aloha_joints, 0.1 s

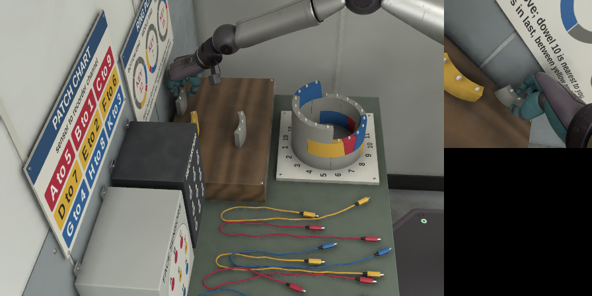R joints 12 72 14 42 -24 22 -4, 849 -96 47, 14 -19 -97, 99 11 12, 14, tips 15 27 124, 15 68 125, 6 43 74, -10 40 66, -22 39 59. Torso joints 704. Base. Camera 522 1101 1064, 13 -69 -71, -99 -12 -7
[0.216, 1.258, 0.246, 0.738, -0.421, 0.379, -0.076, 0.14, 0.015, 0.027, 0.124, 0.015, 0.068, 0.125, 0.006, 0.043, 0.074, -0.010, 0.040, 0.066, -0.022, 0.039, 0.059, 0.704, 0.000, 0.000, 0.000]

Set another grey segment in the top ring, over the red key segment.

[0.216, 1.260, 0.245, 0.738, -0.421, 0.378, -0.075, 0.13, 0.015, 0.028, 0.124, 0.015, 0.066, 0.125, 0.006, 0.043, 0.074, -0.010, 0.040, 0.065, -0.021, 0.039, 0.059, 0.704, 0.000, 0.000, 0.000]
